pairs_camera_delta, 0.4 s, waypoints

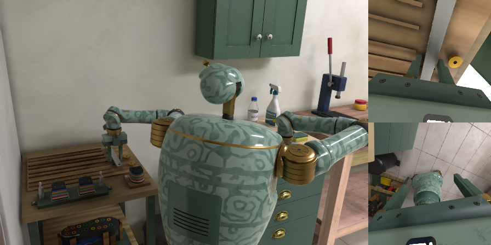R 413 195 1382, -2 94 33, 87 18 -46, 110. L -330 169 1541, -3 95 32, 91 -11 41, 38. Base. Camera 1564, 2 -94 -33

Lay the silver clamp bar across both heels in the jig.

R: position x=+0 y=+0 z=-1 rotation rx=+0.0 ry=-0.1 rz=+0.0 | L: position x=+0 y=+4 z=+1 rotation rx=+0.1 ry=+0.0 rz=+0.1 grip=-25 | base forward=+0 left=+0 turn_left=+0.0
